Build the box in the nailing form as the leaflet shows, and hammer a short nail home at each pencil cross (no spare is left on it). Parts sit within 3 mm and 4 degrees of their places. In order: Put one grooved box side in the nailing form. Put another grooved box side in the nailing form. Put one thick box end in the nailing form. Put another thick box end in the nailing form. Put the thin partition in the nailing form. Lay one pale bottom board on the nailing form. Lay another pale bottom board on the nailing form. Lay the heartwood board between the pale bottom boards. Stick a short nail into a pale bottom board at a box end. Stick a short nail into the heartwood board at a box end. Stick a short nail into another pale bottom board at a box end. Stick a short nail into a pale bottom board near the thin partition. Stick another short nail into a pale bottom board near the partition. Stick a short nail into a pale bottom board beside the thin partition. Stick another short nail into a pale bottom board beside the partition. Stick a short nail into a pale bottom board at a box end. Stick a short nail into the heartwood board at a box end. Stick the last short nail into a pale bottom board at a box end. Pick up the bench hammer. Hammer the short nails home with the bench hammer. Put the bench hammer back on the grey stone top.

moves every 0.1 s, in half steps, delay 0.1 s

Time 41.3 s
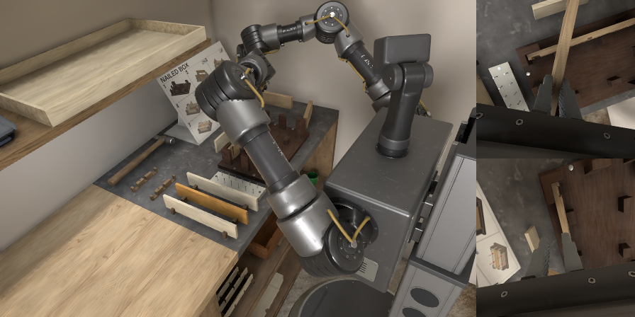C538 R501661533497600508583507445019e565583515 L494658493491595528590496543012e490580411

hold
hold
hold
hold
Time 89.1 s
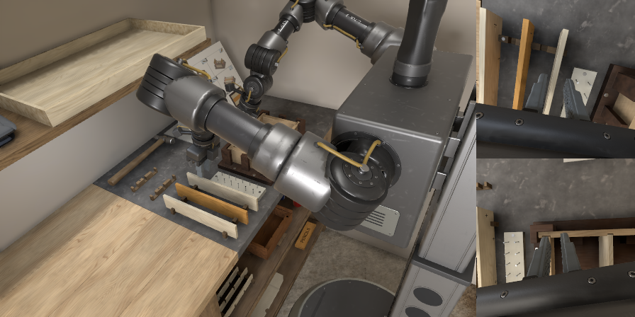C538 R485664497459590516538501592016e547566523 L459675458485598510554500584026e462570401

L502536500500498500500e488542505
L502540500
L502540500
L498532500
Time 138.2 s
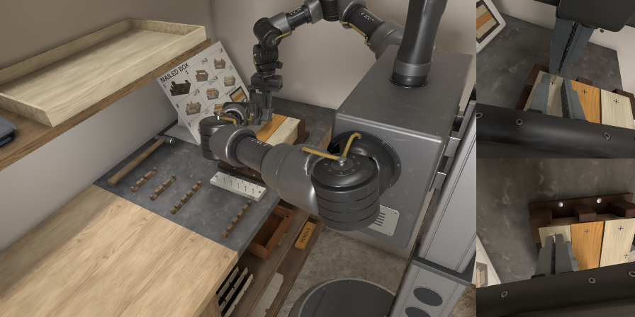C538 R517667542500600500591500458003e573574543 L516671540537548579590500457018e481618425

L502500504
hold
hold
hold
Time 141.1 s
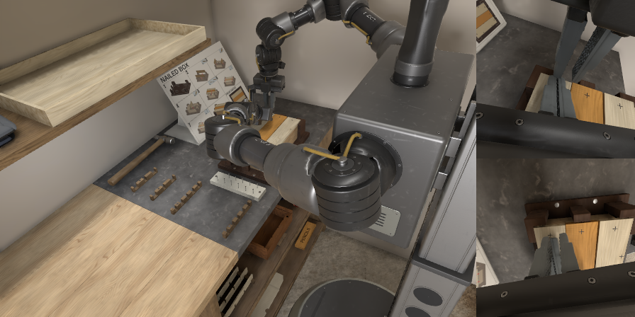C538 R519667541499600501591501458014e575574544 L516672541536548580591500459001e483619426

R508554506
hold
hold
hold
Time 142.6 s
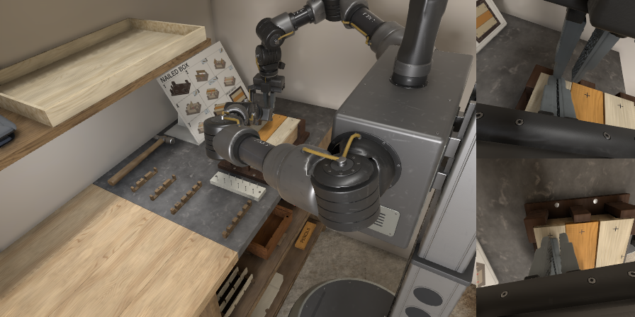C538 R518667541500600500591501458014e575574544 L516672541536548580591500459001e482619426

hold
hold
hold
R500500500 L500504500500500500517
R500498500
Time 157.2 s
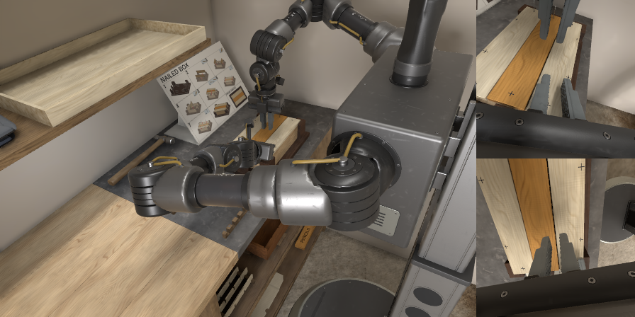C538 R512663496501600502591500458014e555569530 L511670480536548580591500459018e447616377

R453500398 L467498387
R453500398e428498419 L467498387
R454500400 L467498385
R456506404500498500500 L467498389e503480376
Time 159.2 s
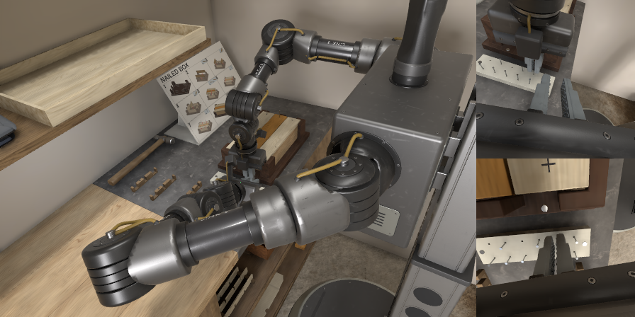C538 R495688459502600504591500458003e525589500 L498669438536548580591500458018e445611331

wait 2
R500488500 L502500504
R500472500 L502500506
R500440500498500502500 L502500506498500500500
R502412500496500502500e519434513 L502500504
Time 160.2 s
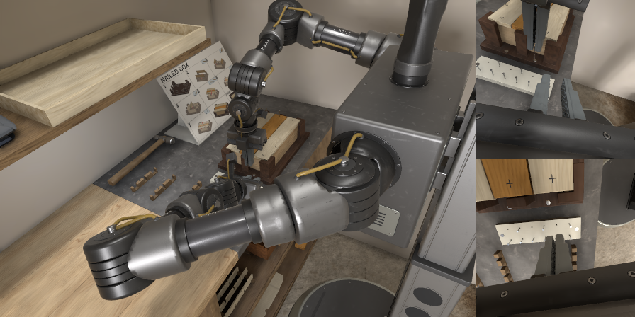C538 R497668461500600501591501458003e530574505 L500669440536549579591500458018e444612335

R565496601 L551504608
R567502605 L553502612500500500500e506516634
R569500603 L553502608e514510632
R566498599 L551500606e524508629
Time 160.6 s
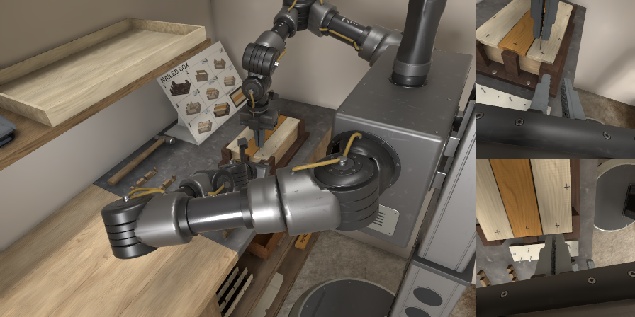C538 R507664478500600500591500458003e543571521 L508670459537549579591500458018e444615358

R566498599 L551502606e531510623
R566500599 L551504606e537508616
R567502603 L551502608
R567500601 L551502608
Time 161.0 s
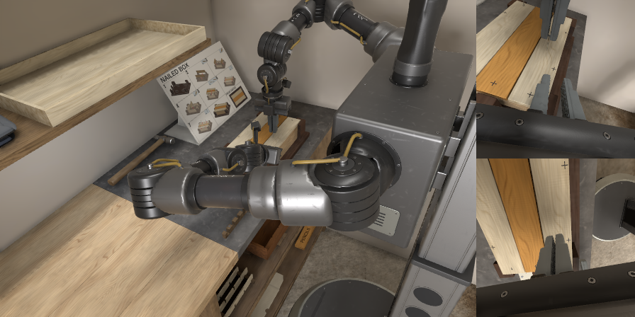C538 R520664497500600500591500458003e561571535 L518670480537549579591500458018e449617382

R567500601e604504547 L553502608
R566500597e602506540 L553502612
R560504591e593510532 L553502612
R554510580e579514525 L551504610
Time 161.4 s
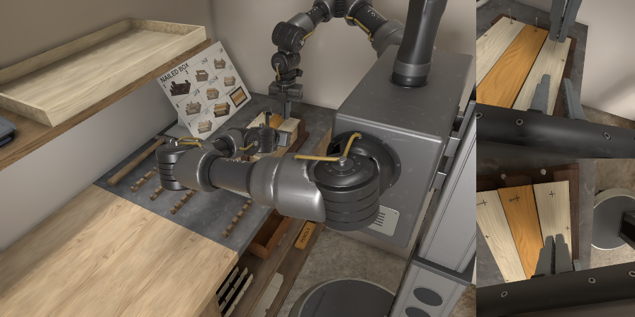C538 R533664517500600500591500458003e581572545 L528670501537549579591500458018e460618402

R534516551 L544502594
R515518521 L535502575
L522500551
L514500535
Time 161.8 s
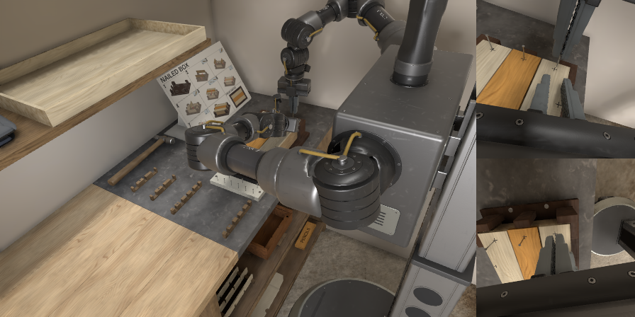C538 R540667528500600500591500458003e592575549 L537671521537549579591500458018e473619418

R498500498 L509500524
R500500500 L509502518
L504500510
L500500504
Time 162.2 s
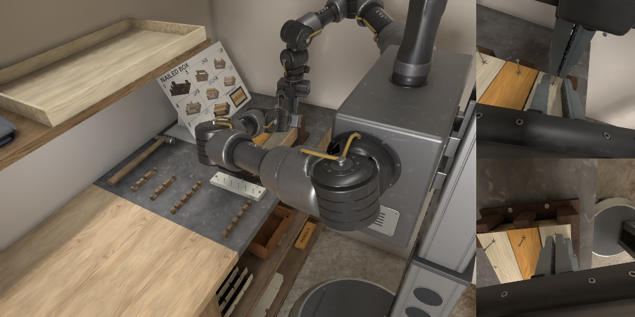C538 R540667528500600500591500458003e592575549 L540671526537549579591500458018e478620422

hold
hold
hold
L500500500500500500482
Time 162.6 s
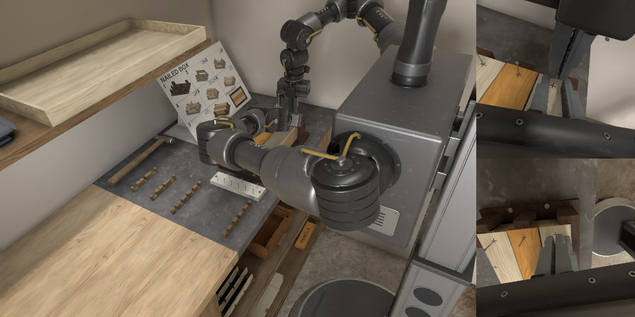C538 R540667528500600500591500458003e592575549 L540671527537549579591500458018e478620423

L498498498
L498498498
hold
hold
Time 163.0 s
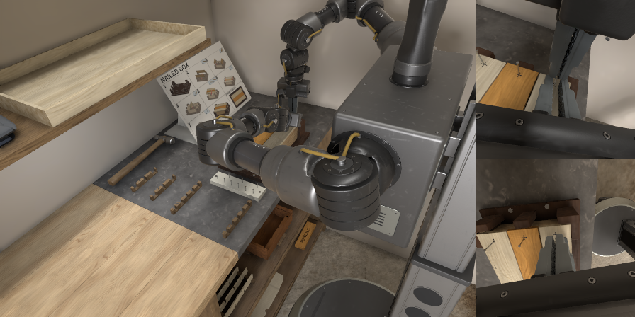C538 R540667528500600500591500458003e592575549 L539671527537549579591500458010e478620422

hold
hold
hold
R500500500500500500511
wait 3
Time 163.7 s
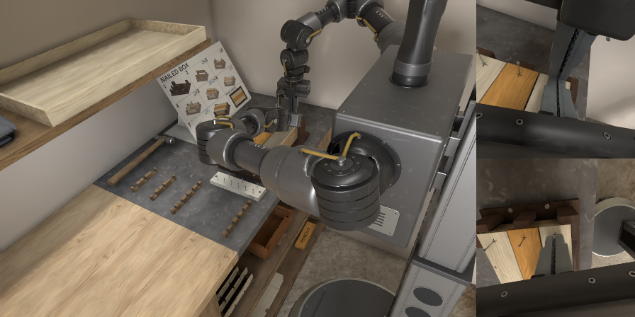C538 R540667528500600500591500458003e592575549 L539671527537549579591500458001e478620422

hold
R500498498
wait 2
R500496500
R500492500500498500500
R504490498 L500500500
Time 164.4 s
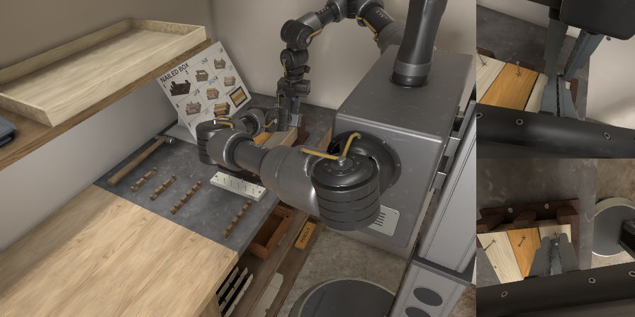C538 R540667528500600500591500458014e592575549 L539671527537549579591500458001e478620422

R512492493 L500504500502500500500
R514498491 L500504500
R510502496
R504508498 L498500500
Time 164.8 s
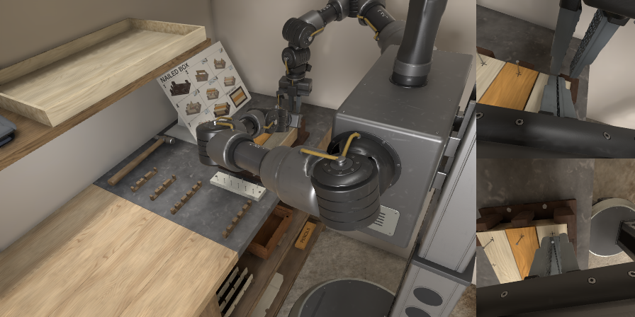C538 R541666527500600500591500458014e593574549 L539672527537548579591500458001e478620422

R502514500 L498502500
R502520500
R504522502 L500504502
R506532504 L500504504
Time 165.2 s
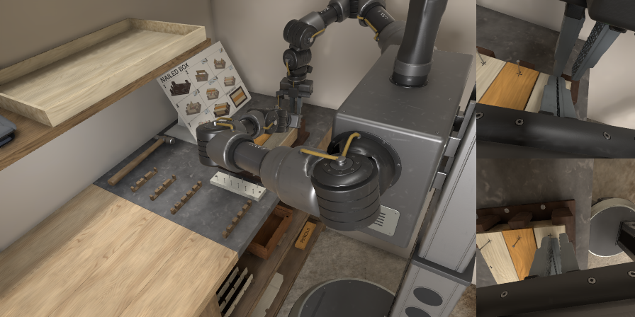C538 R542667527500600500591500458014e594575549 L539672527537548580591500458001e478621422

R506542504 L498504506
R508546506
L498502506
hold
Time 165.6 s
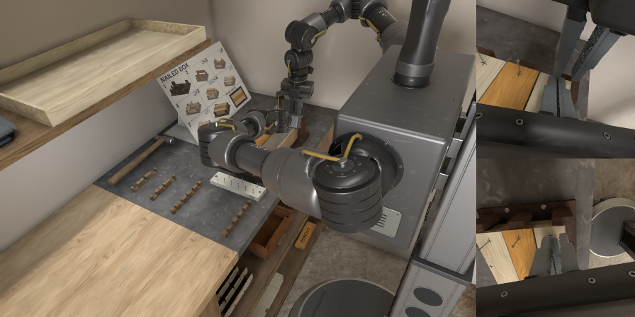C538 R542667527497600501591503458014e595576550 L539672527537548580591501458001e479621422

hold
hold
L498502508
L496502510
L497502512500500500500
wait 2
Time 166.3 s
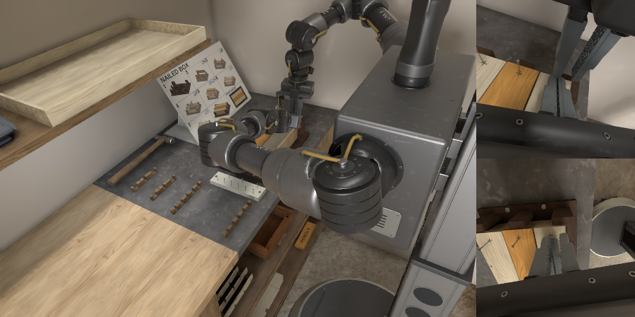C538 R542668527497600501591503458014e595577550 L539672527537548580591501458001e479621423

L497502512
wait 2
R506540504
R504530504 L496502510
R504518502 L496502508
R502508502
R500498500 L498502506
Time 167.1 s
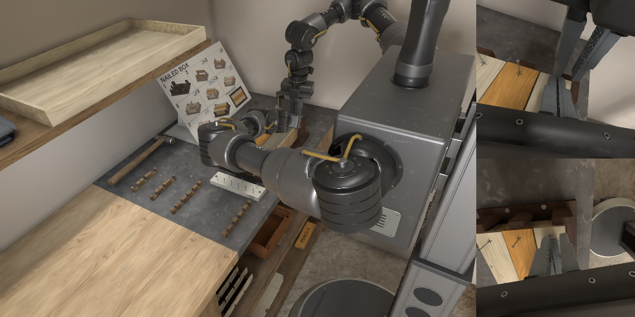C538 R542668527498600501591503458014e595576550 L539672527537548579591501458001e479621422

R500490500
R498486498
R498488500
hold
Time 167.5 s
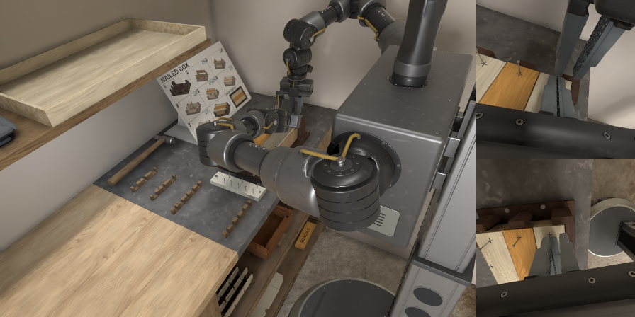C538 R542666527500600500591500458014e594575549 L539672527537548579591500458001e478621422

hold
hold
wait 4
R500504502
hold
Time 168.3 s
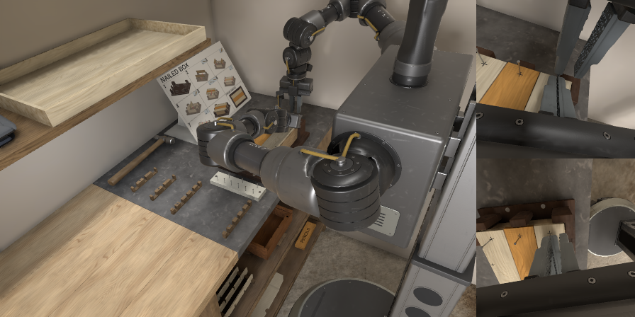C538 R542665527500600500591500458014e594575549 L539672527537548580591500458001e478621422

hold
R500500500
L500500500500500500500
hold
hold
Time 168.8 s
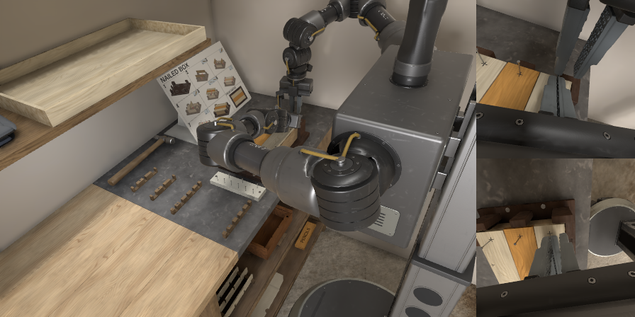C538 R542665527500600500591500458014e594575549 L539672527537548580591500458001e478621422

hold
L500500502500500500517
R500498500
hold
R500496500 L500502500
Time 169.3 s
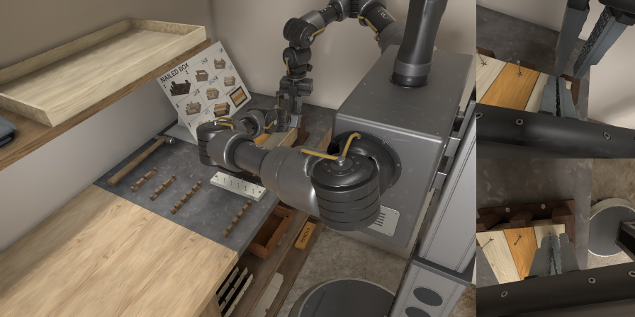C538 R542665527500600500591500458014e594575549 L539672527537548579591500458009e478620422

L500502500
R500496498 L498500498500498500500
R500496500 L491496486
R500496498 L485492469
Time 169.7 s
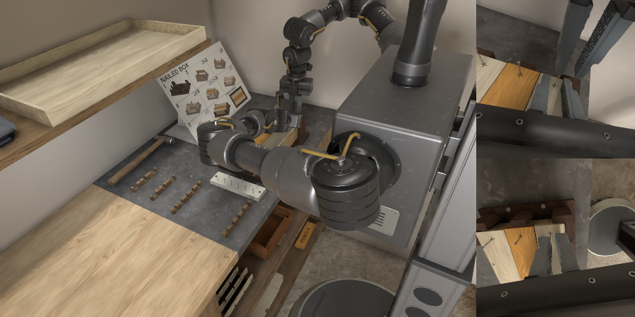C538 R542665527500600500591500458014e594575549 L539672527537548580591500458018e478621422

R496492490 L471492439
R487486477 L462492414
R470488447 L453496396
R455494422 L453496392
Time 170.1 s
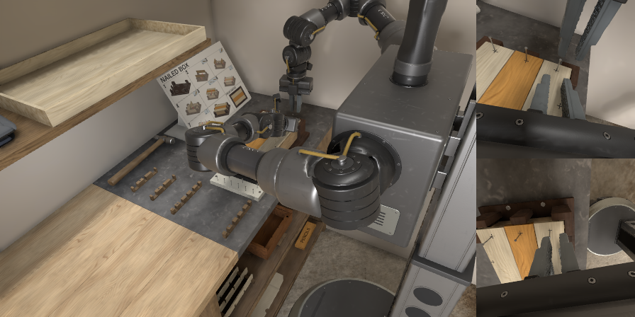C538 R541663525500600500591500458014e593573549 L535671517536548580591500459018e470620415

R446500404502500498500 L455500392
R444500402e392482457 L455500392e438492409
R444500402 L455500392
R446498402500500500500 L455498392
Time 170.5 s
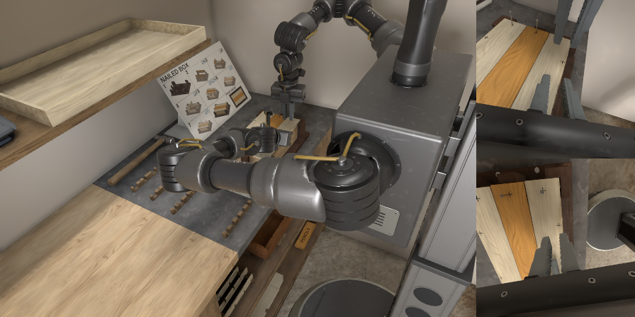C538 R532663509501600501591500458014e576571543 L526670497536548580591500459018e457619398

R446498402 L455500392
R446500402502500500500 L455500394
R446500404 L455500394e465492385
R444500404 L455498394e473490383
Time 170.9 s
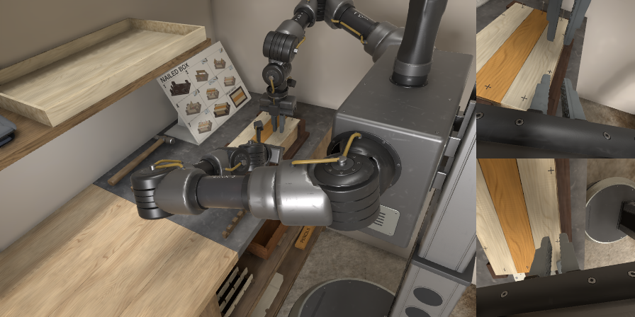C538 R521662490501600502591500458014e556570532 L517670476536548580591500459018e448619377

R446500402500500500500 L455498392e479486377
R446500404502500500500 L455500394
R446500404e428496409 L455500394
R446504408e436500411 L457498398
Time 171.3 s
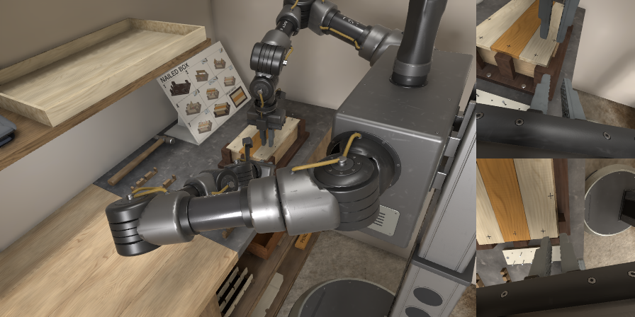C538 R511663472502600503591500458014e540570516 L509669455536548580591501459018e444616354

R457530424500500500500 L464498413
R472558445 L473498435
R487582475 L487502467
R494590494
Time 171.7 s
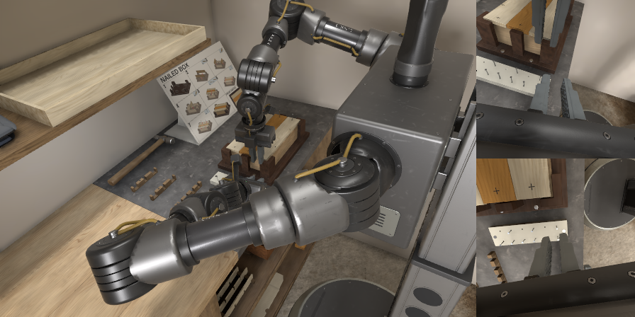C538 R502668456502600504591500458014e529573502 L501669438536548580591501459018e445614332

R500586502
R500572502 L500500502
R500550498
R500530500
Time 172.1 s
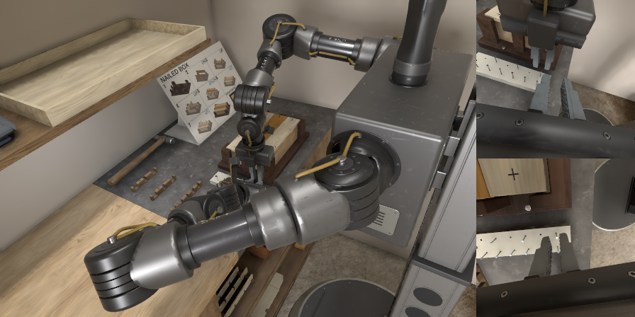C538 R501684455502600504591499458014e525586500 L501669437536548580591500458018e446614330

R500512500
hold
hold
R502500500
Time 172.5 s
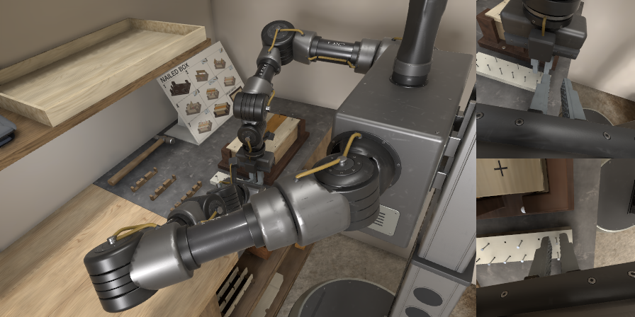C538 R501688455502600504591500458014e525589500 L501669436536548580591500458018e446614330

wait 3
R500498500 L502498498
L502498494
hold
hold
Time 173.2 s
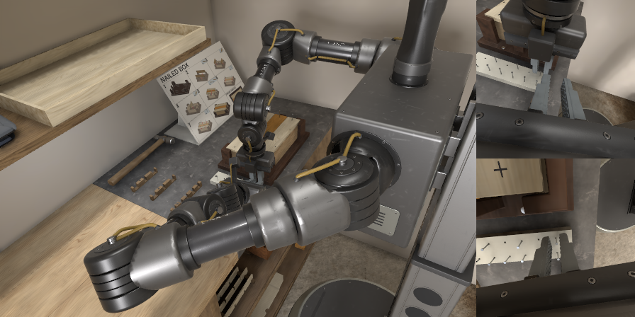C538 R501688455502600504591500458014e525589500 L501669436536548580591500458018e446613329

hold
R500500500500500500486
hold
hold
hold
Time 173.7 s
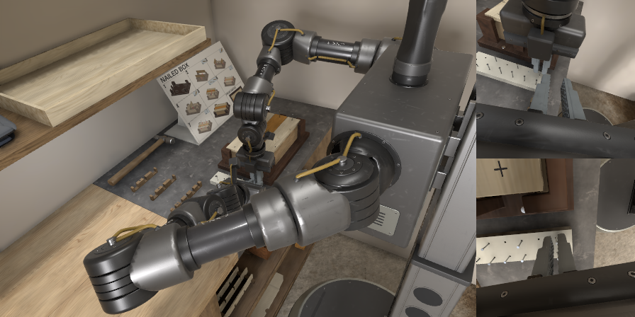C538 R501688455502600504591500458004e525589500 L501669436536548580591500458018e446613329

hold
hold
R502488500 L502500504
R502472500e504474502 L504500506
R500442500e508450502
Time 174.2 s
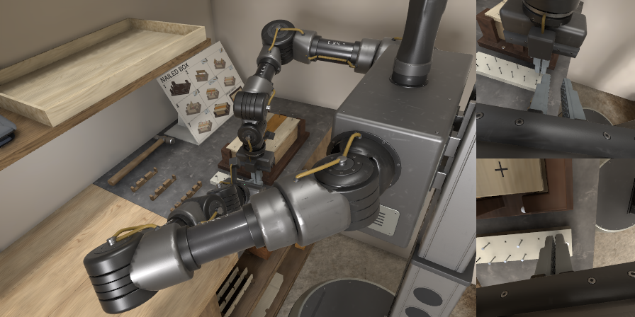C538 R501687455502600504591500458003e525589500 L501669436536548580591500458018e446613329

R500416500496500502500e519432511
R504396504494500502500 L504500506
R511398516494498502500 L509500520
R528428547 L524500553e487502571
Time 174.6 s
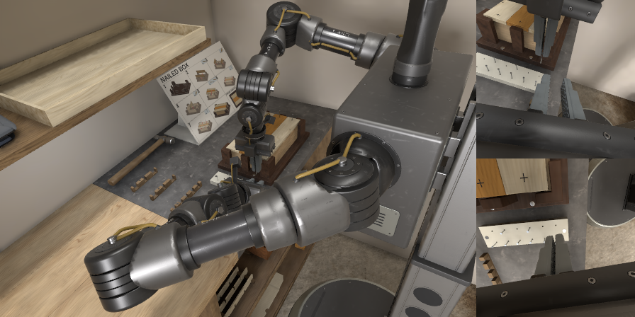C538 R502670456500600501591500458003e528577502 L502669437536548580591500458018e446614330

R545466578498500500500 L538502582e489510613
R560492599 L549502604e494516634
R563500605 L551504608498500500500
R563500601 L551500606
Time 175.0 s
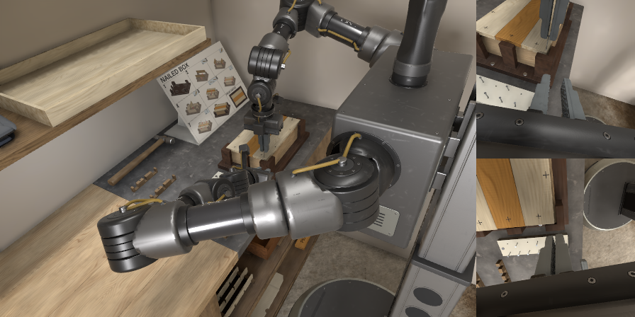C538 R511663470500600500591500458003e539570515 L509670453537548580591500458018e444616348

R560500597 L551500602
R560500597e589498572 L549500602e525506623
R560498599e595498566 L549502604e533504621
R563498601e601500564 L551502610e539504618
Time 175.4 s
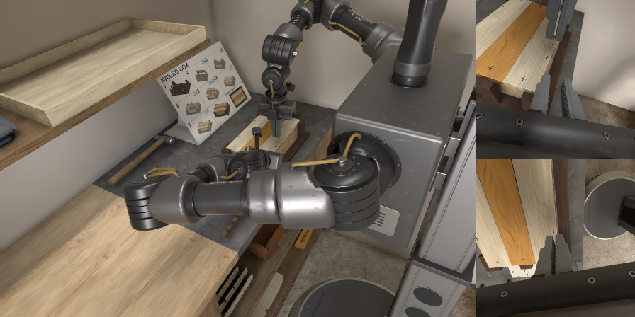C538 R522663490500600500591500458003e555570531 L518670473537549579591500458018e447618373

R560500599e603506558 L553502612e549504614
R556504594 L555502614e557504612
R547510578 L551500610e561502603
R530516549 L544500592
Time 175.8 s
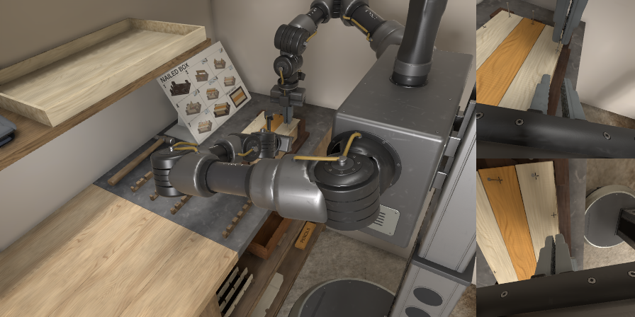C538 R533664508500600500591500458003e575571543 L528671495537549579591500458018e456619396

R513518519 L531502569
L522500547
L513500533
L511500524
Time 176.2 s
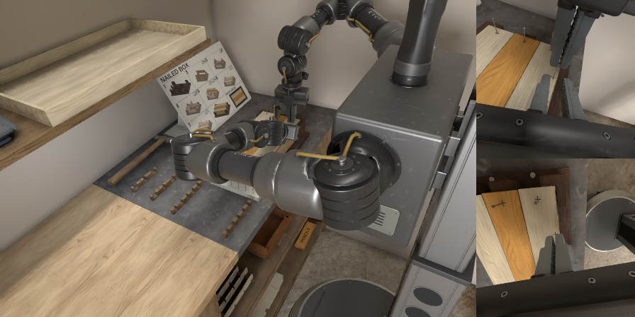C538 R536666513500600500591500458003e581574546 L535671508537549579591500458018e465620409

L509502518
L506500510
R500500500 L500500504
hold
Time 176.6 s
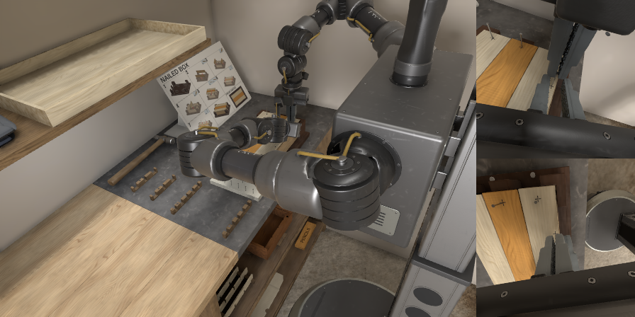C538 R536666513500600500591500458003e581574546 L536671512537549579591500458018e468620412

hold
hold
L500498500
L498498500
L498496500
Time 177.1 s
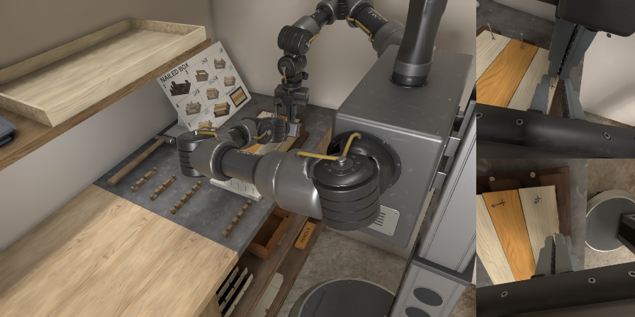C538 R536666513500600500591500458003e581574546 L536671512536549579591500458018e468620412

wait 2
L500500500
hold
L500500500500500500482
hold
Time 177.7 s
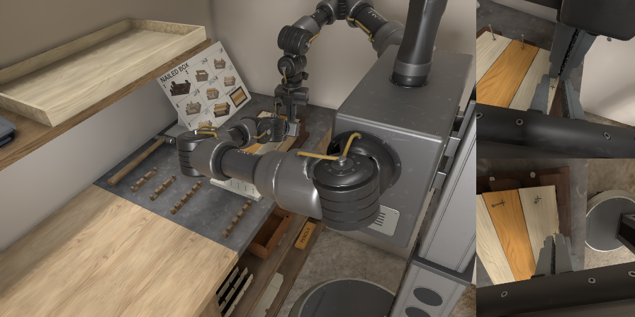C538 R536666513500600500591500458003e581574546 L536670512536549579591500458018e467619412

hold
hold
hold
hold
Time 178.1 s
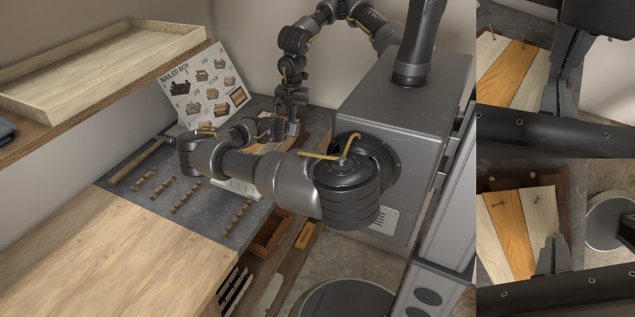C538 R536666513500600500591500458003e581574546 L536670512536549579591500458001e467619412

hold
hold
R500500500500500500511
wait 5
R500496500
R500490500
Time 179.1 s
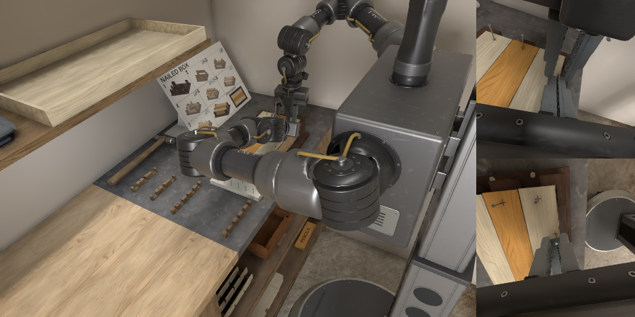C538 R536666513500600500591500458014e581574546 L536670512536549579591500458001e468619412

R504490496 L500502500
R512496491 L498508498502500500500
R514504491 L498510498
R510508496
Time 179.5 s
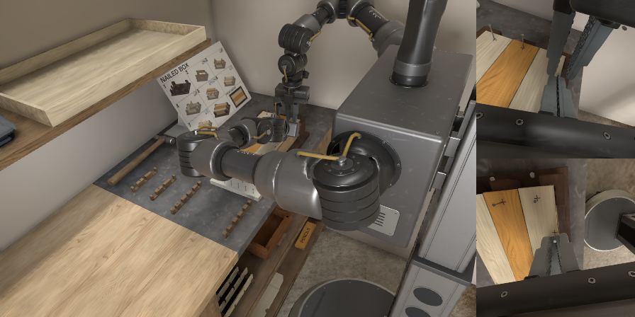C538 R537665512500600500591500458014e582573546 L536671512537548580591500458001e468620412

R504510498
R502514500 L500502500
R502518502 L500504500
R504524502 L500504502
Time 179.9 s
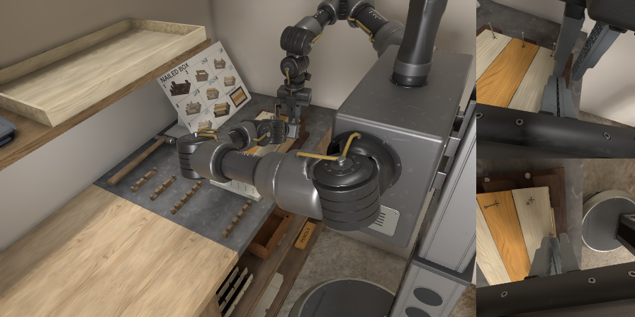C538 R538667512500600500591500458014e582574546 L535672512537548580591500458001e467621412

R504532504 L498504504
R506542506
R504544506 L496504506
R506544506
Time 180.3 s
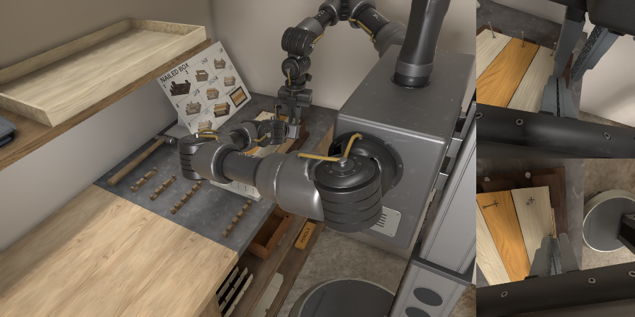C538 R538667511498600501591502458013e583576547 L535672511536548580591501458001e468621412

hold
hold
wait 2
L494504510
L495504512
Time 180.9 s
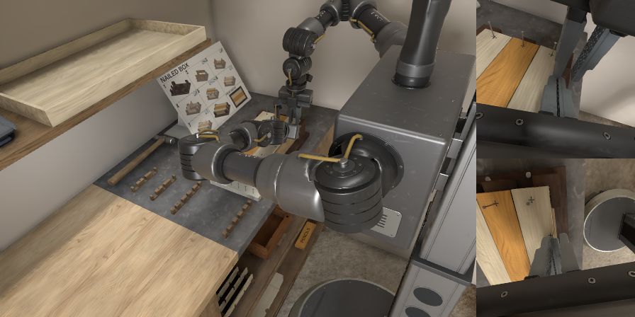C538 R538668511497600501591503459014e583576547 L535672511536548580591501458001e468621412

hold
L495504512
hold
hold
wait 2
